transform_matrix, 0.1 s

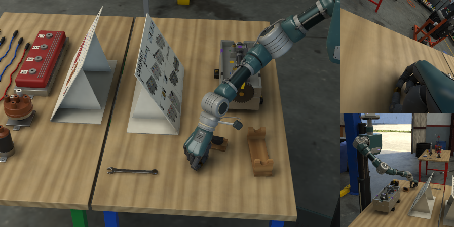R 420 287 -5, 0 0 -100, 18 98 0, 2, tips 18 34 105, 18 59 107, 7 44 66, -10 40 59, -21 40 54. Base. Camera -17 1504 1308, 32 -70 -64, -91 -41 0
matrix: -0.983 0.183 0.005 0.420 0.183 0.983 -0.003 0.287 -0.005 -0.002 -1.000 -0.005; gripper: 0.002; thumb: 0.018 0.034 0.105; index: 0.018 0.059 0.107; middle: 0.007 0.044 0.066; ring: -0.010 0.040 0.059; little: -0.021 0.040 0.054
base: 0.000 0.000 0.000

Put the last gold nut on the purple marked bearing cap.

matrix: -0.983 0.184 0.005 0.421 0.184 0.983 -0.007 0.286 -0.006 -0.006 -1.000 0.003; gripper: 0.000; thumb: 0.018 0.036 0.105; index: 0.019 0.056 0.106; middle: 0.007 0.044 0.064; ring: -0.010 0.041 0.058; little: -0.021 0.041 0.053
